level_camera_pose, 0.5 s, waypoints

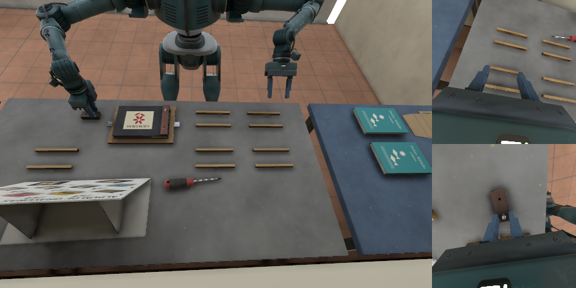R -452 688 550, -1 100 1, -4 -1 100, 22. L 289 584 590, 3 70 -71, -100 1 -4, 60. Base. Camera 1583, 6 85 52, 100 -7 0
R387672387499600501496499600022 L572646398503570429400501496060 B500500500

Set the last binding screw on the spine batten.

R387672387499600501497499600000
